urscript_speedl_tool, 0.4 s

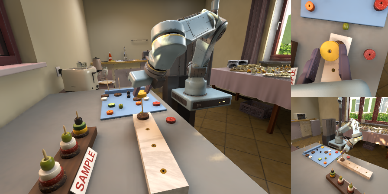R -4 135 471, -33 81 49, 83 -1 56, 37. Camera 269, -1 32 95, 100 4 0

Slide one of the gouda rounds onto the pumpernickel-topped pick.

speedl(in_tool([-0.061, 0.002, 0.079, 0.00, 0.00, 0.00]), a=5)
rq_move(158)
